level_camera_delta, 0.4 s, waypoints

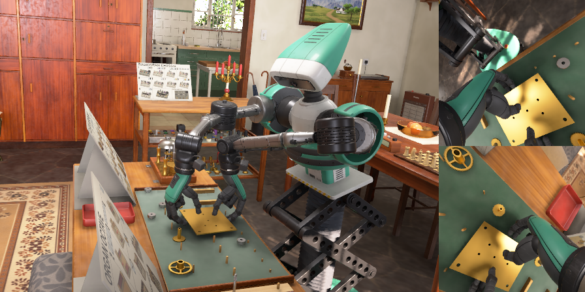R -45 551 1160, 48 85 21, -78 53 -33, 36, tips 15 21 124, 24 73 125, 7 72 126, -10 41 66, -21 40 59. L 51 561 1199, -48 85 -20, -79 -52 -33, 35, tips 15 -22 124, 24 -72 126, 6 -72 125, -10 -40 67, -21 -39 60. Base. Camera 595, 2 27 96, 100 -8 0

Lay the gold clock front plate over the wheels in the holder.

R502510501500500500501t500500500i500500500m500500500l499500499 L499501499500500500501t500500500i501498500m500500500r499500499l500500500
